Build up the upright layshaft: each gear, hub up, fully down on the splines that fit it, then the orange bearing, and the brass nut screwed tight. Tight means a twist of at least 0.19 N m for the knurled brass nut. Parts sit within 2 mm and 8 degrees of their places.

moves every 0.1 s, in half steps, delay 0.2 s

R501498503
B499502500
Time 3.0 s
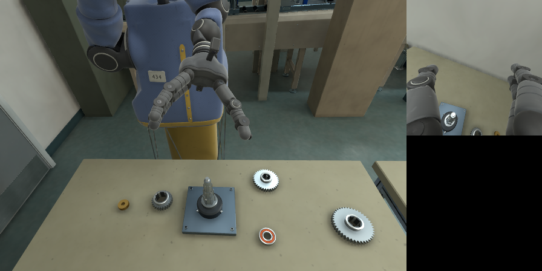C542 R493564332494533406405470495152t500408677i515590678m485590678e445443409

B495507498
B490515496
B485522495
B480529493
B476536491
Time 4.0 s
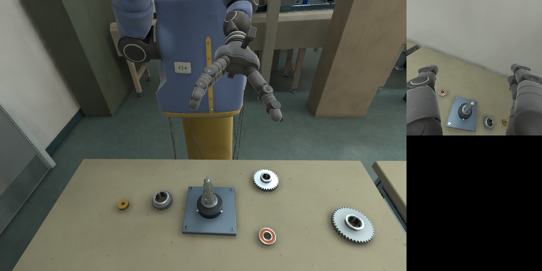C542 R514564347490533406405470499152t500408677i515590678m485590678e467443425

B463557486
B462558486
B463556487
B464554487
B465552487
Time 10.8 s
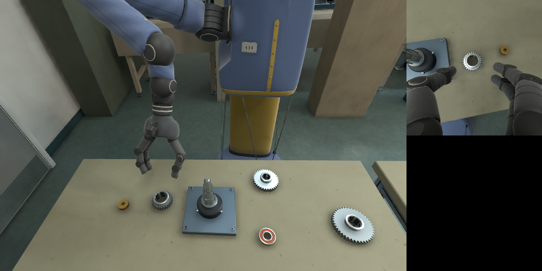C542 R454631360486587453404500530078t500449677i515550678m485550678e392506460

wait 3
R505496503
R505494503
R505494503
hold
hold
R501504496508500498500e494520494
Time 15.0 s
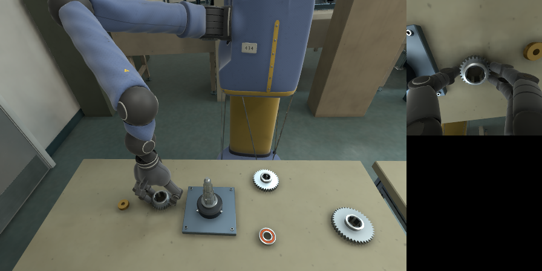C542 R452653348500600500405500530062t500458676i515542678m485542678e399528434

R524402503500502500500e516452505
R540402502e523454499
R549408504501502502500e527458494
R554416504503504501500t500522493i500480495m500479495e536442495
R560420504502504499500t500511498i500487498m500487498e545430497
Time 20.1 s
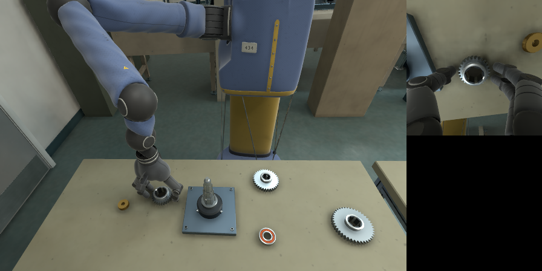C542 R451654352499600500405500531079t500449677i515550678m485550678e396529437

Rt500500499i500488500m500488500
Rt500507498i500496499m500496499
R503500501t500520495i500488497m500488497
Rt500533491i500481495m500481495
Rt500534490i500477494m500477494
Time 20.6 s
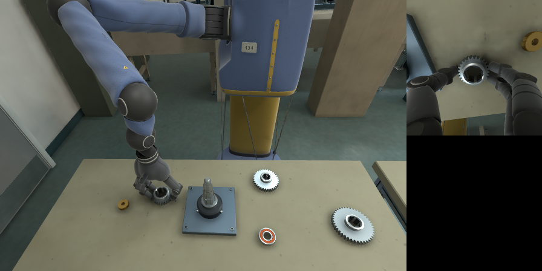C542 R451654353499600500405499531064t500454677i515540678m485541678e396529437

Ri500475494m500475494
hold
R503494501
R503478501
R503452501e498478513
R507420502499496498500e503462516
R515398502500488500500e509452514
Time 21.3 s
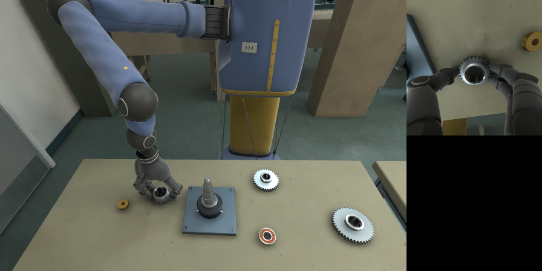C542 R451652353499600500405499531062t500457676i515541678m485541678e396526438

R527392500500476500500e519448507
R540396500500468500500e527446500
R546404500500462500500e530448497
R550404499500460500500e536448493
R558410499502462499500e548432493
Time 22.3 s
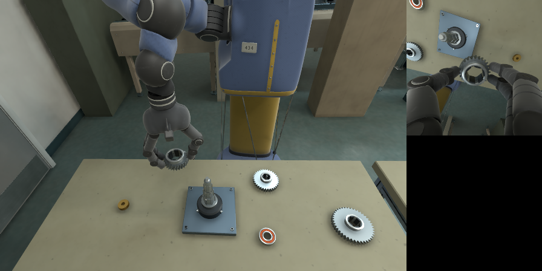C542 R474607352500600500401500483062t500457676i515541678m485541678e413496439

R523494501e507504489
Re501504496
hold
hold
hold
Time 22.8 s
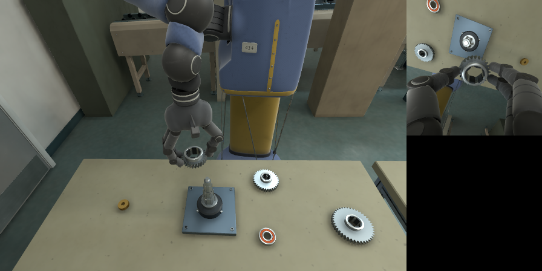C542 R484606351499600500402499482062t500457676i515541678m485541678e418494435

R514496483
R526498463
R539504444500502500500
R542512441
R531524459500502500500
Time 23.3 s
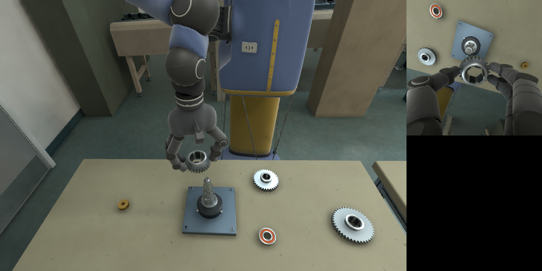C542 R488607346500600500402500482062t500457676i515541678m485541678e421495431

R514536483
R503538497
R501532502e496520489
R503516501e498510494
R505500503
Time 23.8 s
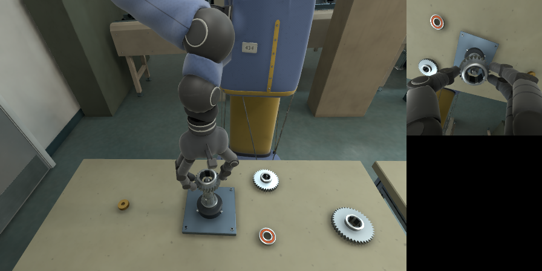C542 R492616338500600501401500483062t500457676i515541678m485541678e428500422

hold
hold
hold
R502512506
R503532510
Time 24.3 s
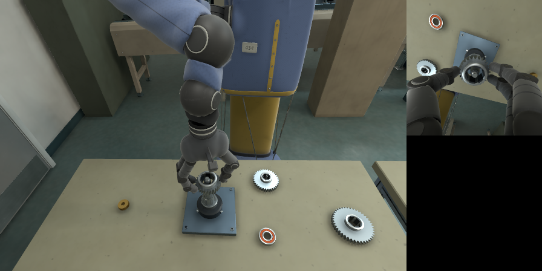C542 R493618338500600500401500483062t500457676i515541678m485541678e428501421

R502544508
R501548504
R503538501
R503526501
R503518503
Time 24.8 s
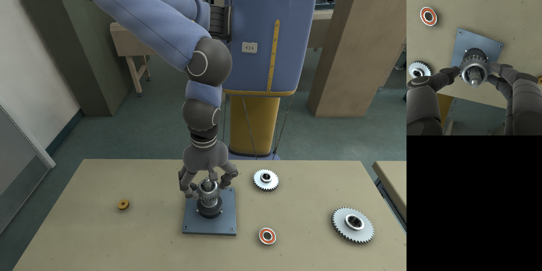C542 R493630339500600500401500483062t500457676i515541678m485541678e427508418

R501514504
R503508503
hold
hold
hold
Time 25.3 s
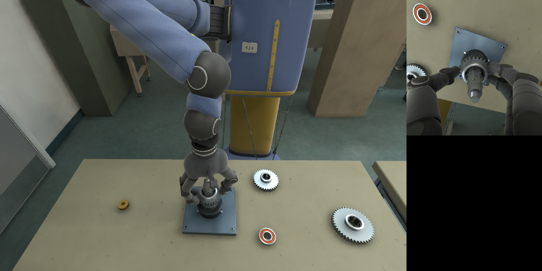C542 R493634339500600500401500483061t500457676i515541678m485541678e426510417

R503506503
R503516503
R501520504
R501516502
R501508502
hold
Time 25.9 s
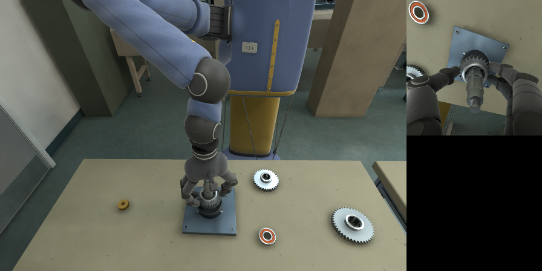C542 R493638339500600500401500483062t500457676i515541678m485541678e426512416

hold
R503504503t500517497i500487498m500487498
Rt500501500i500499500m500499500
Rt500498500i500501500m500501500
R501502502t500497500i500502500m500502500
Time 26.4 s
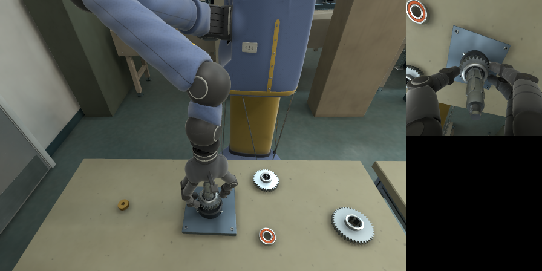C542 R493639339500600500401500483062t500457676i515541678m485541678e426513416

Rt500497500i500503500m500503500e502500499
Rt500494500i500507500m500507500
Rt500494500
Rt500497500
hold
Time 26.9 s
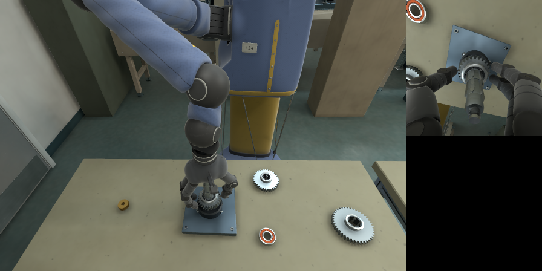C542 R492639339500600500401500483077t500449676i515548678m485548678e426512416

R503486501
R503468501
R503442503
R503416503
R504398501t500492500i500508500m500509500
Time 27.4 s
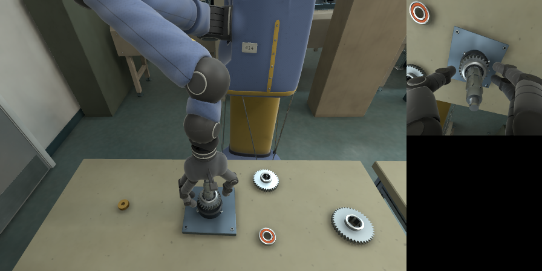C542 R492635339500600500401500483079t500448676i515550678m485550678e426511417

R504392501t500484500i500517500m500517500
R523402499497498499500t500485500e515452521
R553424496491498497500e515464514
R580456494486500494500e511488501
R598486493481500491500e507508489
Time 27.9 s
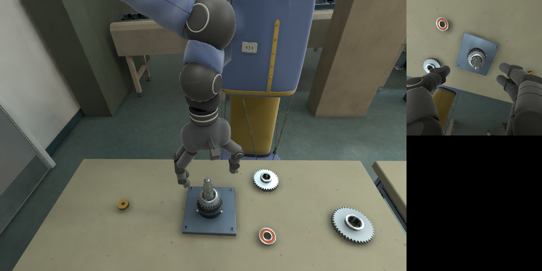C542 R496609338501600497402501482109t500434676i515565678m485565678e428497424

R606508492478498490500m500501500e508520479
R608514492478498490500e511522476
R608516492480500489500e516524472
R607520494480500489500e522526468
R608526491480498489500e528528462
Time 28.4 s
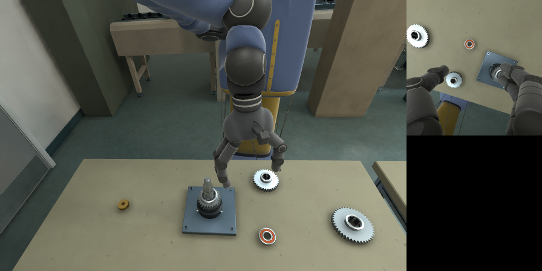C542 R523607335509597479402505481112t500432676i515566678m485567678e433497420

R606530492482498491500e536528460
R604536491484500490500e545534455
R600540492487500492500e548536454
R598546493487500493500e555536454
R600550492487500493500
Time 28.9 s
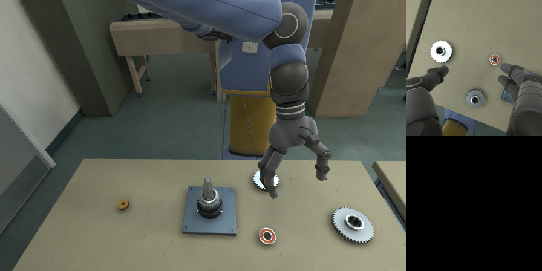C542 R552616332516592465403510480112t500432676i515566678m485567678e445503410

R600552492488498495500
R598552493490498495500
R594552492490500495500
R588550494490500495500
R570538495492500496500e554532473
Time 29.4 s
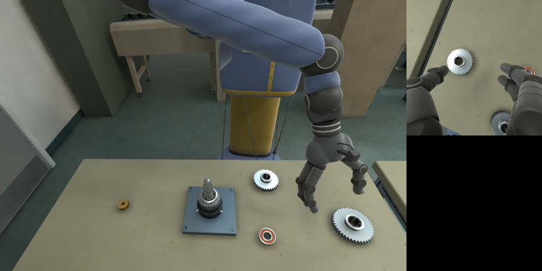C542 R578630329521588457403512478112t500432676i515566678m485567678e463512397

R547526498495500497500
R529514499
hold
R503500501
hold
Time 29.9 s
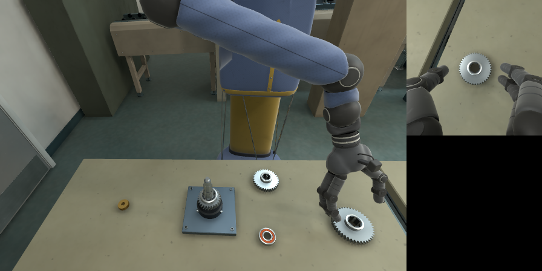C542 R592638327522585453403513478112t500432676i515566678m485567678e477519391

hold
hold
R504502499503500503500
R505504496510500505500
R508508493518500509500
R510512491524500511500
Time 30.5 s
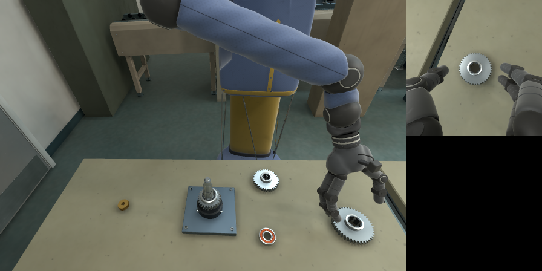C542 R592638327521587455403512478112t500432676i515566678m485567678e479520390

R509514489528500514500
R508516487530500516500
R509516489530500516500
R509516489529500514500
R509514489528500514500
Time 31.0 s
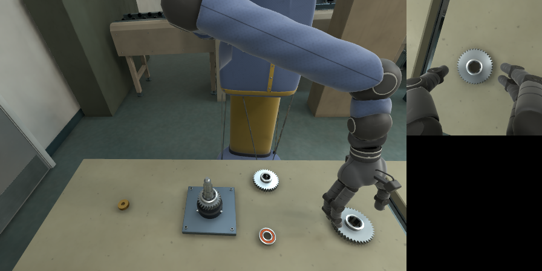C542 R594643324511597478402506480112t500432676i515566678m485567678e495522387

R510514491525500513500
R507522496515500508500
R504530499508500504500
R500530500503500503500
R500526500
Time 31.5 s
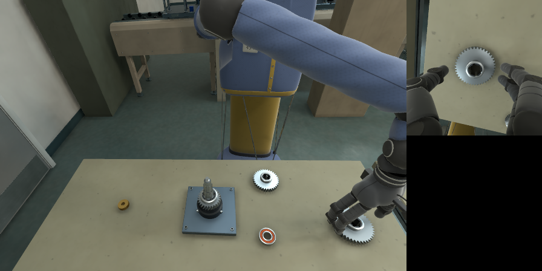C542 R595648322501600498402501480112t500432676i515566678m485567678e510527386

R501514502
hold
hold
hold
hold
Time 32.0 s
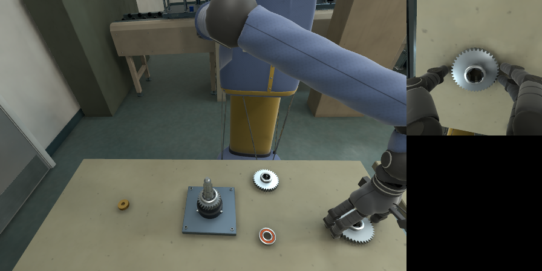C542 R595654322500600500402500480112t500432676i515566678m485567678e513531385

hold
R501498502t500505500i500495500m500495500
R499500504500502500500t500513500i500487500m500488500
Ri500487500m500487500
Rt500500501i500487500m500495500
Rt500508501i500492501m500491501
Rt500522500i500483500m500482500
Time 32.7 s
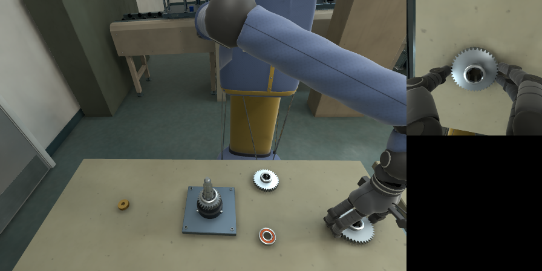C542 R595654322500600500402500481100t500438676i515560678m485561678e512531385

Rt500534497i500475499m500475499
hold
Rt500535495i500472497m500471497
hold
R501496502
R501480502
R499456503
R489426504
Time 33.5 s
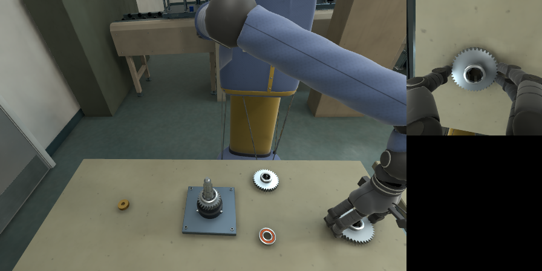C542 R595653322500600500402500481097t500439677i515558678m485559678e512530385

R475404508
R445410511
R416430513
R402446514
R400448514500498500500
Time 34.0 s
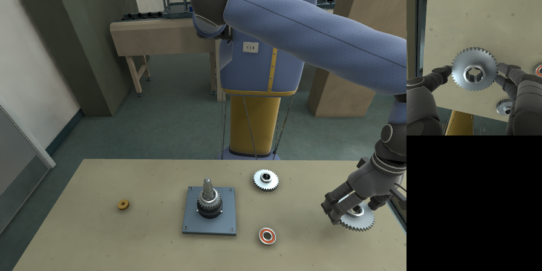C542 R586636324500600499402500481097t500439677i515558678m485559678e505519388

R403450518
R403448518
R403450518e425468529
R402450516503500501500e428468533
R402450516e429472535
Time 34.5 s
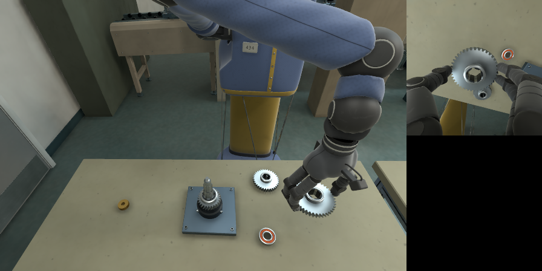C542 R556622328501600499402500480097t500439677i515558678m485559678e474506397

R402450516e430472536
R403452518501498502500e431474540
R405454517e433476542
R400460516e433482542
R400464516e433486542
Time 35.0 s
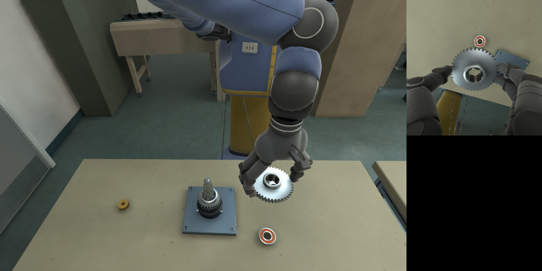C542 R529612333500600499402500479097t500439677i515558678m485559678e452499409

R399474519e435492541
R398480517e436494543
R404486515e441498539
R419490515e451502532
R447502510e469508516
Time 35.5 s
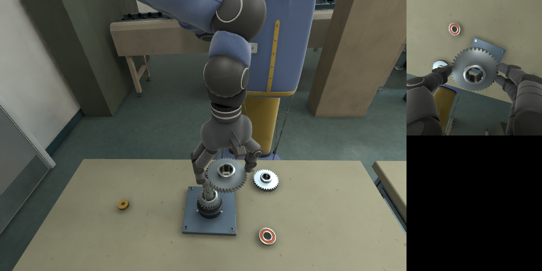C542 R500607337501600499402500479097t500439677i515558678m485559678e433496421

R476510505e486512502
R497508503e498510494
Re503504495
R503490503500500500500
R503490503
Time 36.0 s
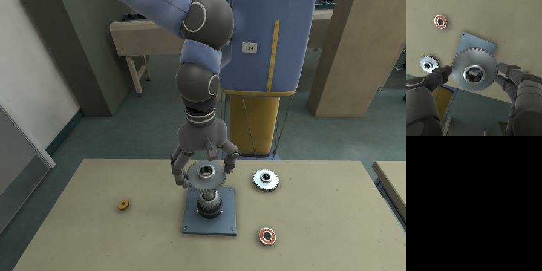C542 R492610338500600500402500479097t500439677i515558678m485559678e428498424

hold
hold
hold
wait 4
R505508503
R505528503
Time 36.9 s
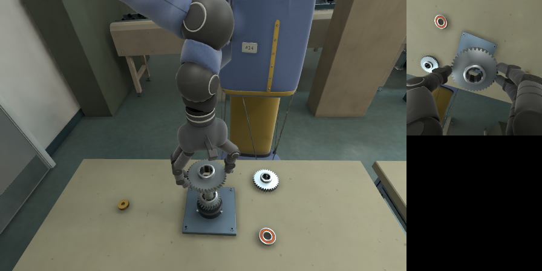C542 R492610338500600500402500479097t500439677i515558678m485559678e428497424

R503542501
R501546502
R503538503e500524485
R503528503e500520487
R503518503e499518490
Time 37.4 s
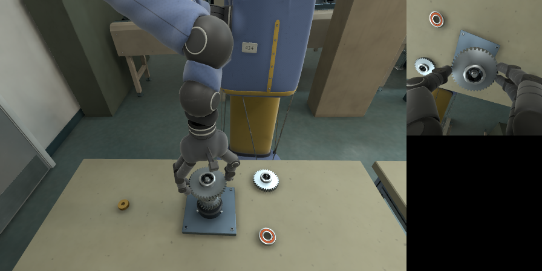C542 R492620338500600500402500479097t500439677i515558678m485559678e427503421

R503516501e499516490
R503516501e501516489
R503514501e499518490
R503514501e501518489
R503512501e501514491
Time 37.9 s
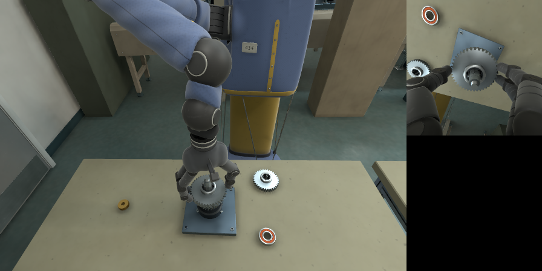C542 R493628338500600500402500479097t500439677i515558678m485559678e427507419

R503502501e499508496
Re501506496
hold
R503498501
R503504501t500526498i500478499m500478499
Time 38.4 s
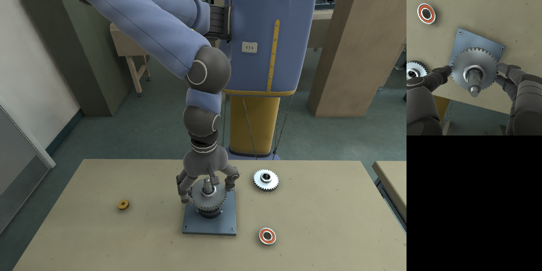C542 R493631338500600500402500479097t500439677i515558678m485559678e426509418

Rt500509500i500493500m500493500
Rt500499500i500501500m500501500
Rt500498500i500502500m500502500
Rt500497500i500503500m500503500
Rt500496500i500504500m500503500
Rt500494500i500506500m500507500
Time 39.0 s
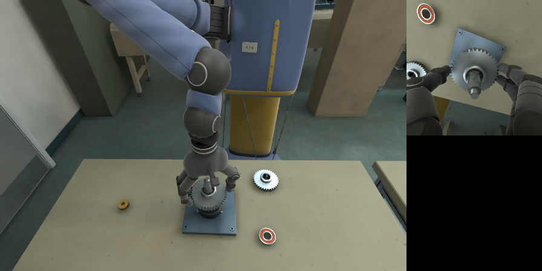C542 R493632338500600500402500479103t500436677i515561678m485562678e426509417

Rt500496500m500504500
hold
hold
R501498502
hold
hold
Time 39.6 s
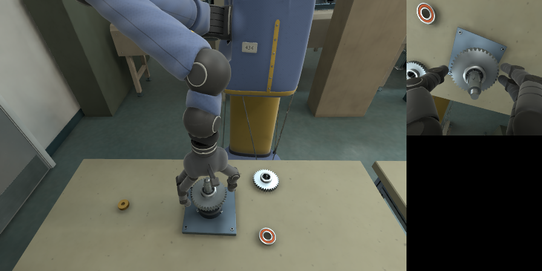C542 R493632338500600500402500479113t500432677i515567678m485567678e426509417

hold
R503478501
R503456501
R503430501
R503414503t500507500i500495500m500495500e510456520
R511404507498498501500t500508500i500494500m500494500
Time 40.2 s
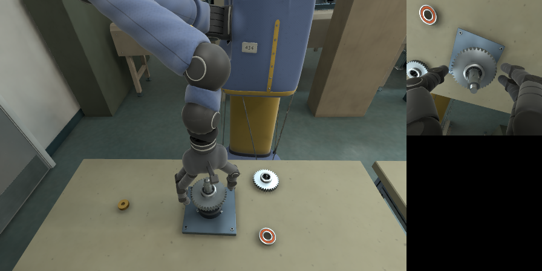C542 R492626338500600500402500479113t500432677i515567678m485567678e426505420

R523404514496498499500t500506500i500494500m500494500
R549432531487496498500t500501500i500495500m500495500
R574468548478494496500
R587492557474492496500t500501500
R589502558474492496500t500499500i500498500m500498500e484498515
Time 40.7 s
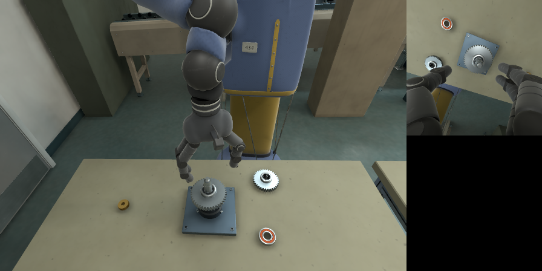C542 R498606341501600494403500477100t500438677i515560678m485561678e426495427

R589516556475492493500t500507500i500493500m500493500e493504504
R588530554475492493500t500502500i500498500m500498500
R579548551477494494500i500502501m500501501
R569566546482494495500i500504500m500503500
R560578538486494496500
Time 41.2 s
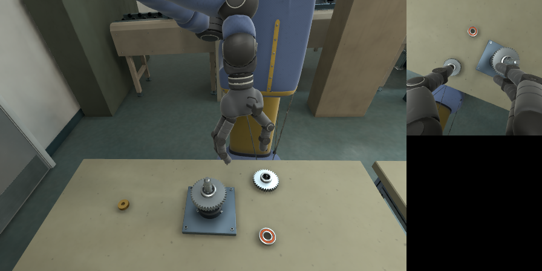C542 R521608356506595470404497471091t500442677i515555678m485555678e425494429

R552582532488496495500i500501500m500501500e524544451
R545580530488496495500e528544454
R540570527489496497500
R530550522493498498500
R519532515496498499500
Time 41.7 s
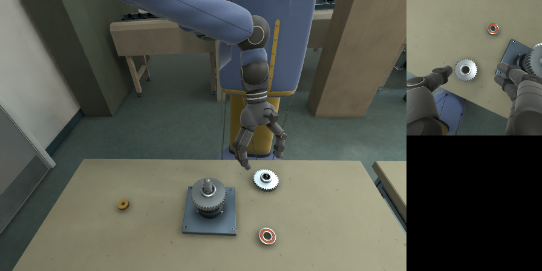C542 R538631366511589456406495467096t500440677i515559678m485558678e435505414

R509514508
R503504503
R503498501
hold
hold
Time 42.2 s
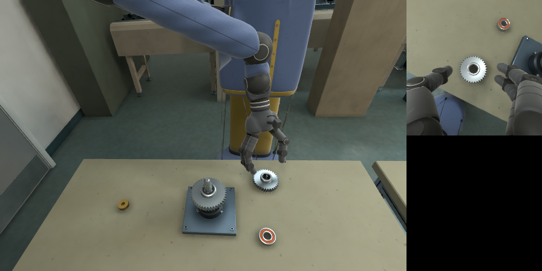C542 R541638368512588454406495466096t500440677i515559678m485558678e438508410

hold
hold
R502502499506500500500
R503506497513500502500
R504512492523500506500
R507516489530500509500
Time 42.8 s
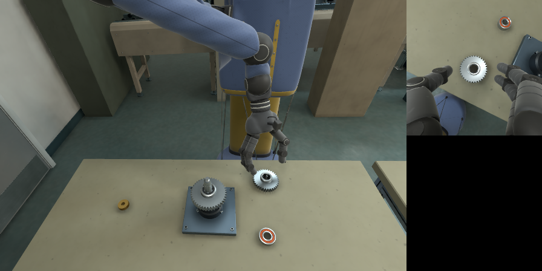C542 R541638368512589457406496466096t500440677i515559678m485558678e437509410

R507520487535500510500
R507520487535500510500e536514474
R505520488534502508500e540510475
R505520490530502509500e540516473
R505526494523500506500e532522475
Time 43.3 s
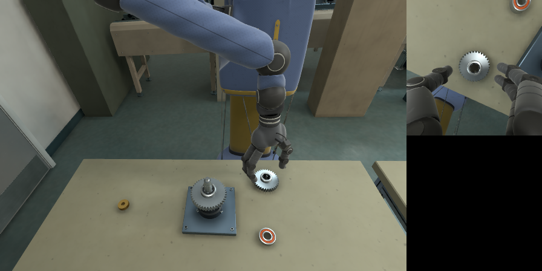C542 R542644365504599485406499465096t500440677i515559678m485558678e444511405

R505532496514500504500e522528476
R502532499505500503500e511530482
R503528501e505524488
R503514501
R503502501
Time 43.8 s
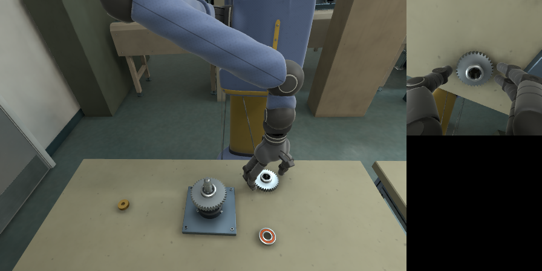C542 R542653364500600500406500466096t500440677i515559678m485558678e452517399

R503498501500500500500
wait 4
R503500501
hold
hold
R501502502t500508500i500492500m500492500
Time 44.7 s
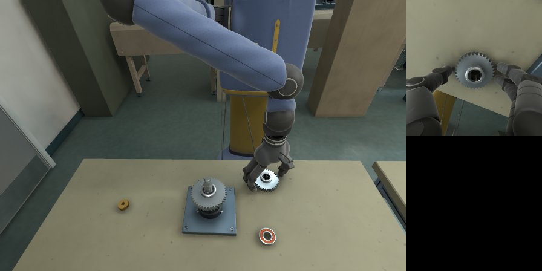C542 R542654364500600500406500466096t500440677i515559678m485559678e453518399

R499502504t500512500i500488500m500488500
Ri500488500m500488500
Rt500498500i500488500m500488500
Rt500505500i500497500m500496500
Rt500519498i500488499m500487499
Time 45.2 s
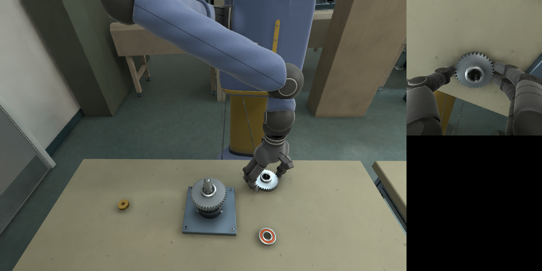C542 R542654364499600499406499466083t500446677i515551678m485552678e453517399

Rt500532494i500480497m500479497
Rt500534492i500476496m500475496
Rt500534492i500473496m500472496
hold
R501498504
